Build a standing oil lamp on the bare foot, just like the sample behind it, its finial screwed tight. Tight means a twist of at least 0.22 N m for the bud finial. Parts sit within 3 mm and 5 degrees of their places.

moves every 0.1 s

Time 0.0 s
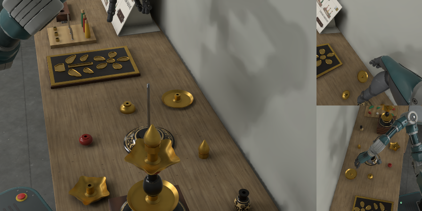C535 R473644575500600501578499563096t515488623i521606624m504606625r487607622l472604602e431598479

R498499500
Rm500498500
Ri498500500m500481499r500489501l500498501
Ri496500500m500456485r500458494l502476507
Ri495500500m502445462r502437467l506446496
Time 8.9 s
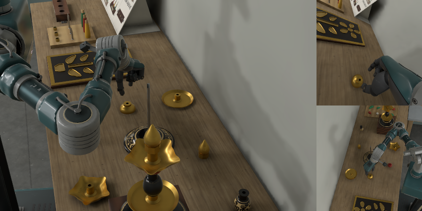C535 R473704561500600500542500591029t516516624i516578625m506543573r490540565l479539559e453663457

R499523501r500500501
R499511501t500495500
hold
R499500501
hold
R499501501
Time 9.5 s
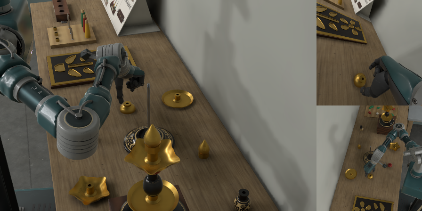C535 R473708561500600500542500591040t515509624i515585625m506543574r490540566l478539560e452666457

R499508501
R499516501
R498523501
R498525501
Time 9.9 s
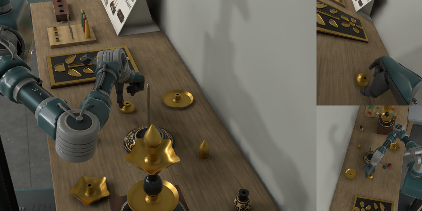C535 R473714561500600500542500591040t515509624i515585625m506543574r490540566l478539560e451669457

R498521501
R499514501
R499509501
R499507501
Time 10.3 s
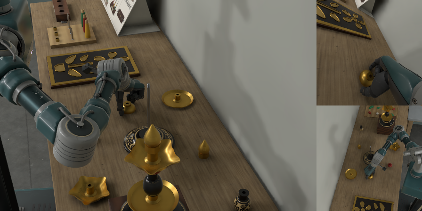C535 R473721561500600501542500591040t515509624i515584625m506544574r490540566l478539560e450673457

hold
hold
R499502500t500504500i501497500
R499500499500499500500t500506500i501495500
Ri500495500
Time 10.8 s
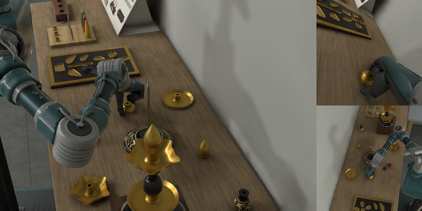C535 R473721561500600501542499591040t515509624i515584625m506544574r490540566l478539560e450673457

R499500500500500500500t500505500i500495500
Ri500495500
R499500501t500504500i500495500
Rt500504500i500500501
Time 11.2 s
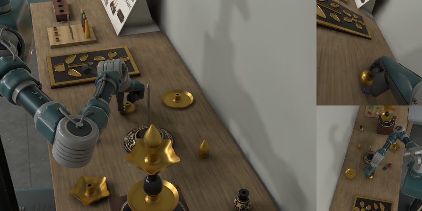C535 R473721561500600501541499591032t515514624i515578625m506543574r490540566l478539560e450673457

Rt500504500i500501500
Rt500501500i500497500
Rt500505500i500492499m500500499r500500499l501500499
R499501501t500509499i501487498m500500497r500500497l501500497
R499502501t501511499i502487498
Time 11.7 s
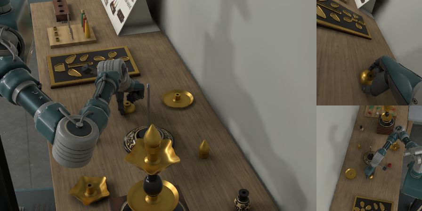C535 R473721561500600501542499591030t515516625i515577625m506544572r490540564l479539558e450673457

R499503501t501512498i502487498m500500497r500500497l501500497
R499504501m500500497r500500497l501500498
Ri501488498m501500497l501500498
Rm501500497r500500497l500500498
hold
R499504500m500500497r500501497l500500498
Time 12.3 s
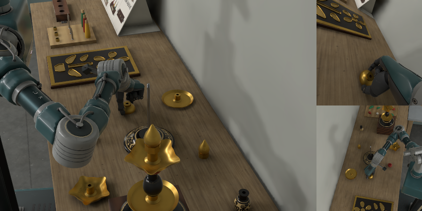C535 R473721561500600501541499591030t515515624i515576625m507544567r490540560l479539554e450673457

Rt501516498i501486498m500500497l500501498
Rt502525495i502478495
Rt503528494i503474494m500501498r500501499l500501499
Rt502529493i503474493r500501499l500501499
Rt503529493
R499503500i503474493m500501499r499501499l500501499
R499502500
R499500500
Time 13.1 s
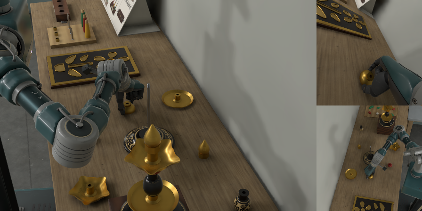C535 R473721561500600501541499591029t515516624i515576625m507545563r490542557l478542551e450673457

R499498500
R499496501e501494498
R499491501
R499483501
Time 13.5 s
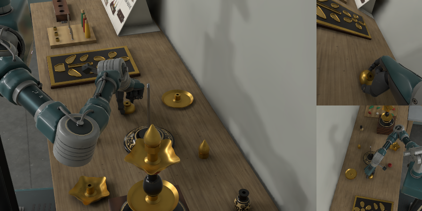C535 R473720561500600501541499591029t516516624i514575625m507545563r490542556l478542551e450671457

R500475500
R502463496
R506454491
R511449483
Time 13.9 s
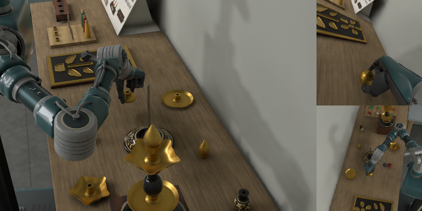C535 R474706559500600501542499591029t516516624i514575625m507545563r490542556l478542551e450664455

R515449477499500500500
R517449473t501528493r500501499
R517450472
R517450472
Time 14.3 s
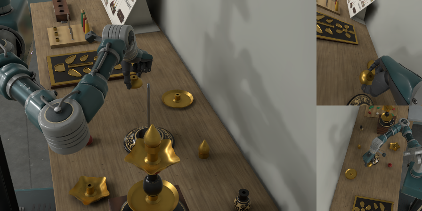C535 R480688549500600501541499591029t516516624i514575625m507545563r490543556l478542551e446655450

R517451473
R516454475e493483495
R514458478
R510468483
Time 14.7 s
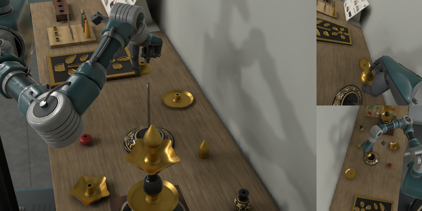C535 R487667537500600501541499591029t515516624i514575625m507545563r490543556l478542551e443648447

R506479489
R503489495
R501495499499501500500
R499499502
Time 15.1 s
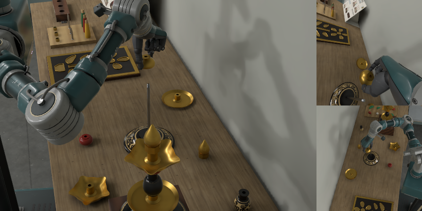C535 R489661533500600501542499591029t515516624i514575625m507545563r490543556l478542551e443647447

hold
R499499500
R500499492
R501500483
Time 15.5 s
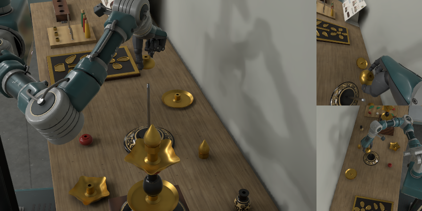C535 R490661532500600500542500591029t515516624i514576625m507545563r490543556l478542551e442647447

R502502475
R502502471
R502503474
R501505481
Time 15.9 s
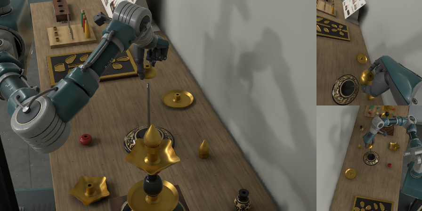C535 R491662522500600500542500591029t515516624i514575625m507545563r490543556l478542551e436649442

R500507490
R500508497
R499508500
R499507501
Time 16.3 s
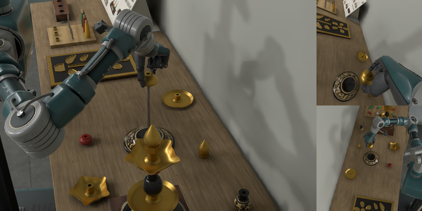C535 R491666518500600500542500591029t515516624i514575625m507545563r490543556l478542551e433650441

R498506501500500500500t500528493i504473493
R498506502
R499504501
hold
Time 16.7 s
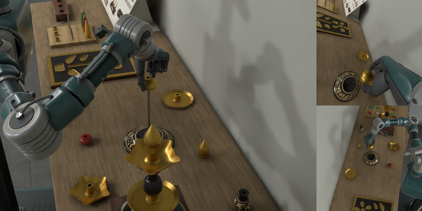C535 R491669518500600500542500591029t513517624i515576625m507545563r490543556l478542551e432651440

hold
hold
R499504501502500504500t504528494
R500511501504500508500
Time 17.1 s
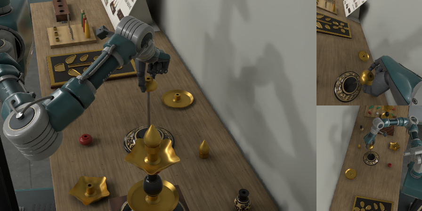C535 R491671518496600502542500591029t513517624i515576625m507545563r490543556l478542551e432652440

R501517500505500511500e500503499
R501519500506500512500e501505501
R501519500505500512500
R500521501505500510500
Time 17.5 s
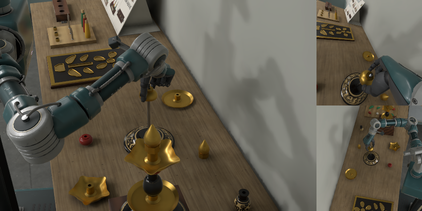C535 R492679518480597510542500591029t513516624i515575625m507545563r490543556l478542551e433654441

R499524501503500506500
R499526501
R498527501
R498527501
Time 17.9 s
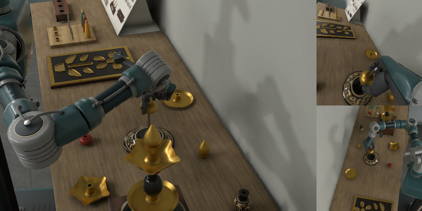C535 R492690518477597511542499591029t513516624i515575625m507545563r490543556l478542551e432658440

R498527502t505529493i503474493
R498528502
R498528501
R498528501
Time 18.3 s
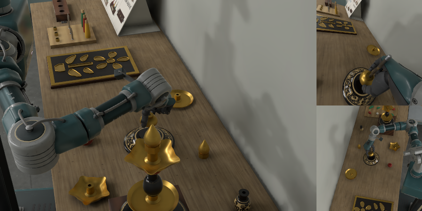C535 R492702518477597511542499591029t513516624i514575625m507545563r490543556l478542551e431661440

R498528502e499504500
R498527502
R498519502
R498511502
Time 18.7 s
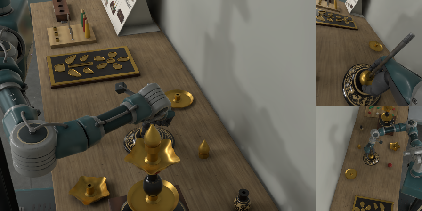C535 R492712518477597511542500591029t513516624i514575625m507545563r490543556l478542551e431663440

R498504502
hold
hold
R498501501500499501500t502515498i502487498
Rt499500500i500500501
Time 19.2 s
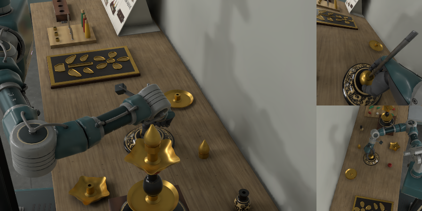C535 R492712518477597511542500591030t513516624i514575625m507545563r490543556l478542551e431663440

R498500502t500499500i500501500
R499499501500500500500t500498500i500501500
R501490500t500498500i500501500
R503479499t500498500i500502500
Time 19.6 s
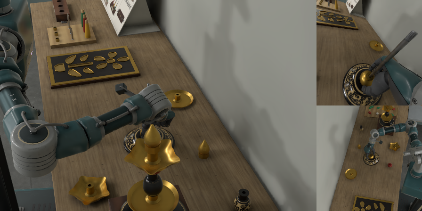C535 R492712518476596511542500591033t513513625i513577625m507545563r490543556l478542551e431663440

R505465498t501497500i501504500m500499504r500499504l501498502
R506455498t501499500m500498507l501498503
R506447498t502500500m500498507r500498507l501498506
R505445498m499500506r500500504
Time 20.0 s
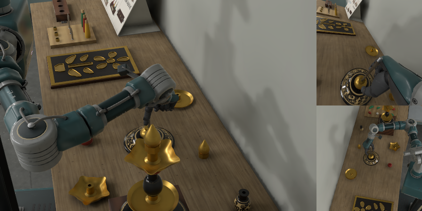C535 R494694517476596511542499591036t514511625i514581625m507543569r490542560l479540554e433659441

R505444498m499500505r500501503l500499503e509483504
R505444499r500500502l500500502
R505445499m500500502l500500502
R504449499499501500500
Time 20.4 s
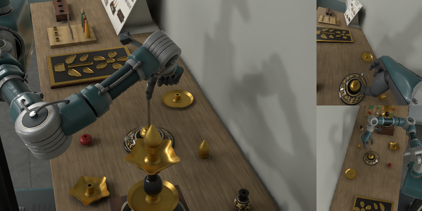C535 R497671516476596512542499591036t515512625i514582625m506543574r490541564l479539558e438653444

R502460499r500499501
R500472500
R499486501r500499501
Rr500500501
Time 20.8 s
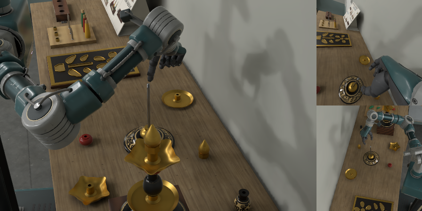C535 R497659515476597511542500591036t515512625i514582625m506544574r490540565l478539559e441649446

Rr500500501
hold
R499499501
R499496501e499495499
R499490501e500489500
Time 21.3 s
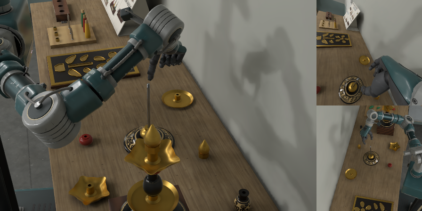C535 R497657515476596511542500591036t515512625i514582625m506544574r490540566l478539559e441648446

R498483501e499483499
R498478501e499479499
R499472501e500474500
R499469501e501473501
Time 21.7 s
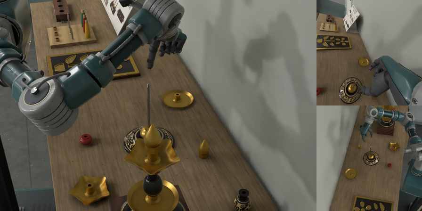C535 R497648515476597511542500591036t515512625i514582625m506544574r490540566l478539559e441639446

R499472501e501476501
R499477501e500480500
R499479501e500480500
R499480501e499480499
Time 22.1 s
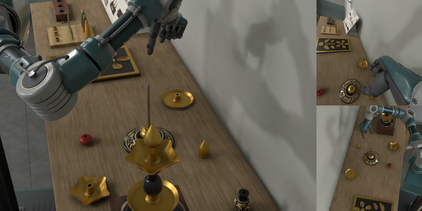C535 R497639515476596511542500591036t515512625i514582625m506544574r490540566l478539559e442630446

R499478501e499479499
R499477501e500478500
R498478501e500480500
R498481502e500482500
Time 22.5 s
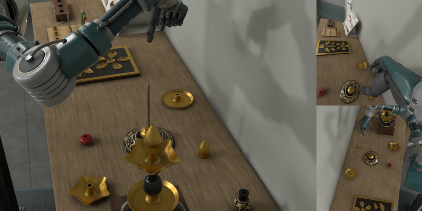C535 R497629515476597511542500591036t515512625i514582625m506544574r490540566l478539559e441621446

R499482501e499483499
R499481501e499481499
R499482501e498479498
R498487501e498484498
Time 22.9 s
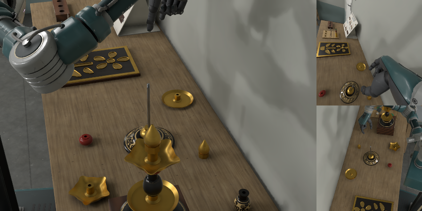C535 R497622515476597511542500591036t515512625i514582625m506544574r490540566l478539559e441613446

R498494501e499493499
Re500499500
hold
hold
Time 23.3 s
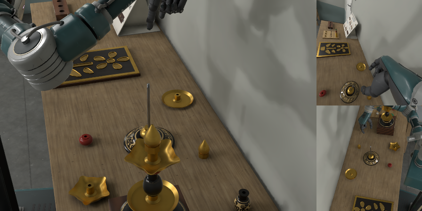C535 R497621515476596511542500591036t515512625i514582625m506544574r490540566l478539559e441611446

hold
R500507508500502500500t500502500i501498500
R502517514500504500500t500505500i501495500
R505529523501508500500
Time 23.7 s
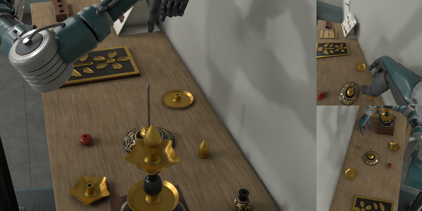C535 R498626519477596512546500589032t515514625i515578625m506544574r490540566l478539559e441612446

R507537528501512500500t500504500i500495500
R508542531501515500500t500504500
R508543532501518500500i500497500e501510501
R507543533501520500500t501510498i501489498m500500498r500500498l500500499
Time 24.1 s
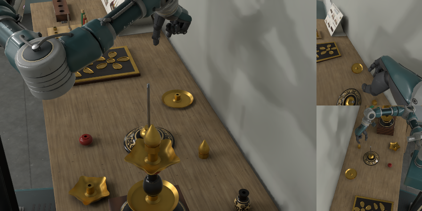C535 R502643532479596518564500576025t515519625i515574625m506544574r490540566l478539559e442617447

R507543533501521500500t500502500i500498500m501500500r500499500l500500501
R507543533501522500500t500499500i500502500m500500501r500500501
R508543533501523500500i499505501r500500501
R508543532502524500500
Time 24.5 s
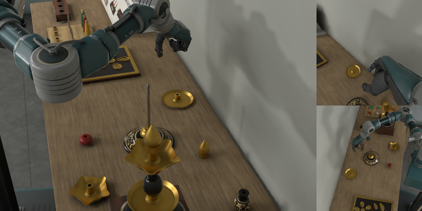C535 R506661545484595525585500553024t515520624i515574625m506544574r490540566l478539560e446622451

R507543533502524500500
R507543533502523499500e519521524
R508543533501523499500e520525528
R508543533501523499500e519530532
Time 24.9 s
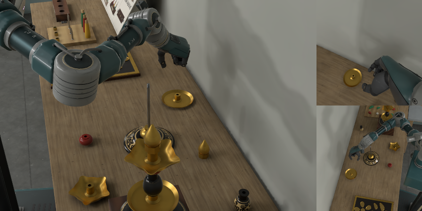C535 R510679558493595531597499523024t515520624i515574625m506544575r490540566l478539560e454631460

R508543533501522499500e517533536
R508544532501521499500e513535537
R507545530501519499500e509536538
R505547525501517499500e504535536
